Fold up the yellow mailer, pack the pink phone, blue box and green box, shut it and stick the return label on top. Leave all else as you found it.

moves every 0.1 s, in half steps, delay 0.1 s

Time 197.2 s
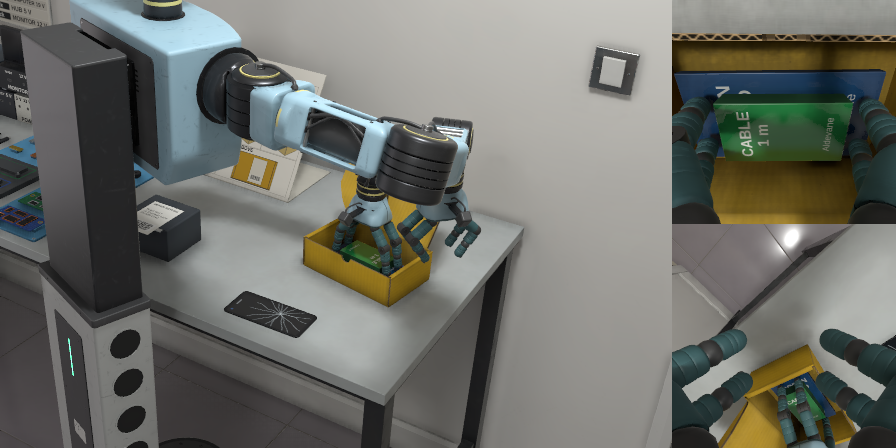C530 R554708585500600500406500466068t519457626i519541625m481541625r481458625e532632515 L526738630500600500423500564111t519564631i519436631m481436631r481564632e456670658

Ri500519503m500519503r500481503
Rt500493500
hold
hold
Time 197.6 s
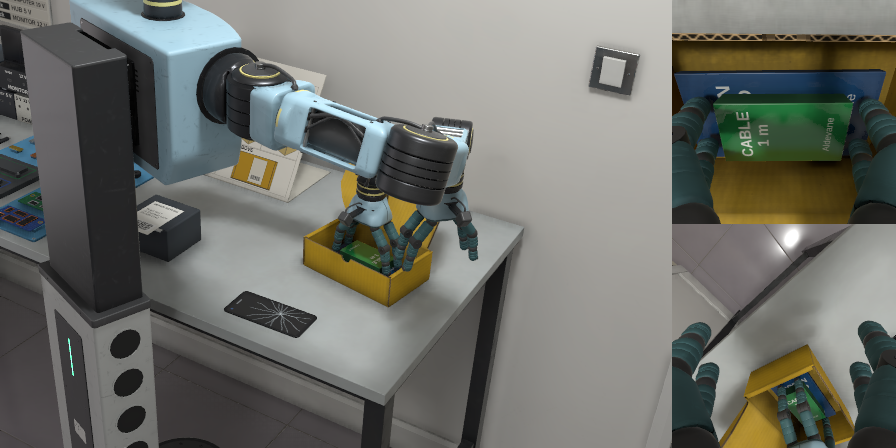C530 R554708585500600500406500466112t519435631i519566631m481566631r481434631e532632515 L526738630500600500423500564111t519564631i519436631m481436631r481564632e456670658

Rt500504500i500495500m500495500r500505500 L497484501
Ri500495500 L497466501
Rm500495500 L496442500
R497494505500498500500t500504499i500496499m500495499r500503499 L493422501500504500500
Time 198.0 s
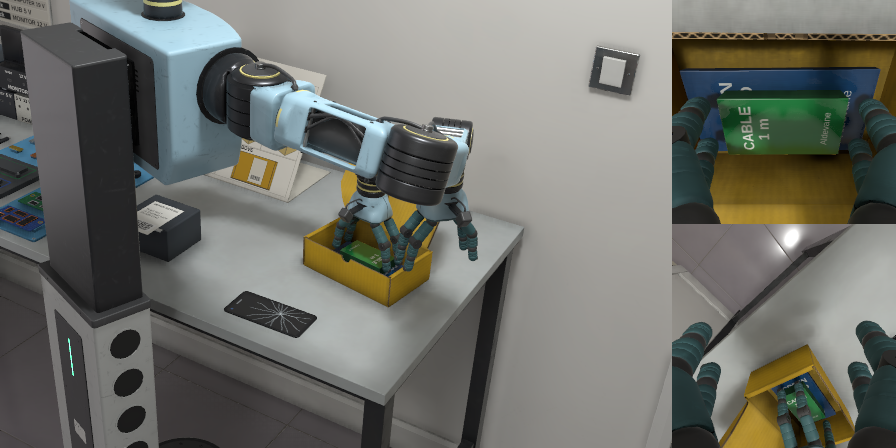C530 R554708585500600500406500466106t519439632i519561632m481561631r481438632e532632515 L526734630500600500423500564111t519564631i519436631m481436631r481564632e456669660

R498466521499492502500t500504500i500496500m500495500r500503500 L471404512500518500500
R500436543498486504500t500504500i500496500m500495500r500504500 L447398528500536500500
R497414562497480505500t500505500i500495500m500494500r500504500 L412412551500560500500
R495408574497478505500m500495500r500504500 L390434571500580500500
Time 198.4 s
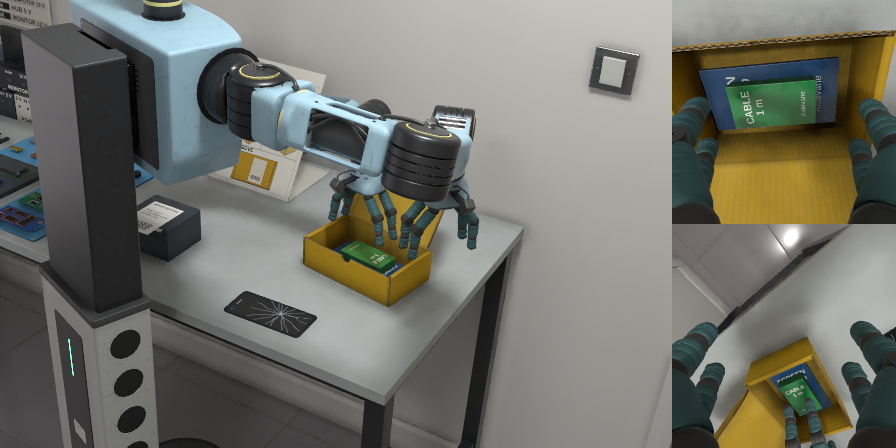C530 R554700590499600499408498460097t519443631i519557631m481556631r481442632e535630519 L520718634501600500435501576111t519564631i519436631m481436631r481564632e452669671

R491420586497476505500t500504500i500496500m500495500r500504500 L380456586500592496500
R486436596497478505500t500504500i500496500m500495500r500504500 L385472595499598488500
R481456605495478504500t500504500i500496500m500495500r500504500 L400486604497596476500
R478466611497478505500t500504500i500496500m500495500r500504500e536480612 L416498609493594467500
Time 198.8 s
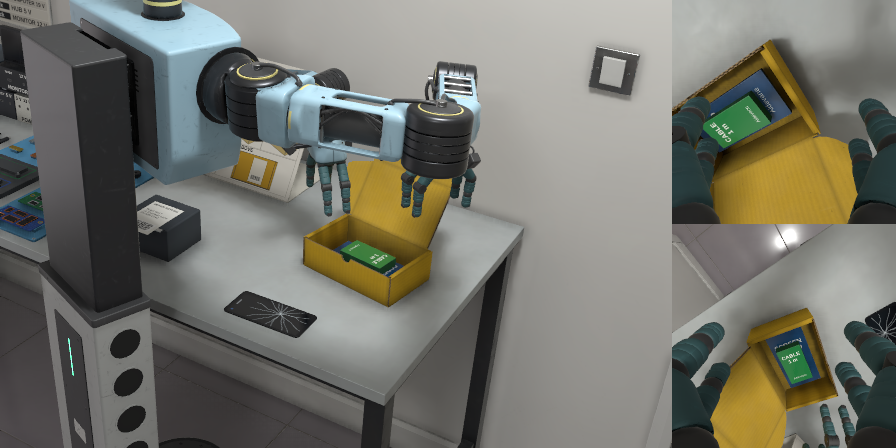C530 R553689605496600497415494448087t519449631i519552631m481550631r481447631e541627532 L502712649509600498483504599111t519564631i519436631m481436631r481564632e434669693

R476472614497478505500t500504500i500496500m500495500r500504500 L427504613490592459500
R476474614498480504500t500504500i500496500m500495500r500504500 L432506616487590455500
R476474614498480504500t500504500i500496500m500495500r500504500 L432508616488588453500
R475476611500480504500t500504500i500496500m500495500r500504500 L436508613488586453500
